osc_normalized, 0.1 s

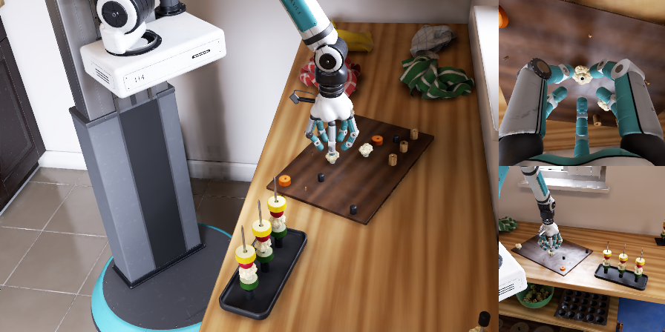R 476 302 892, 1 1 -100, 44 90 1, 46, tips 0 -31 147, 30 -10 147, 18 26 147, -18 25 147, -30 -10 147. Base. Camera 1431 -606 1797, -67 45 -59, 61 79 -8

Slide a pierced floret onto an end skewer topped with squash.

[-0.002, 0.003, -0.025, 0.000, 0.000, 0.000, 0.42, 0.000, 0.000, 0.000, 0.000, 0.000, 0.000, 0.000, 0.000, 0.000, 0.000, 0.000, 0.000, 0.000, 0.000, 0.000, 0.000, 0.000, 0.000]
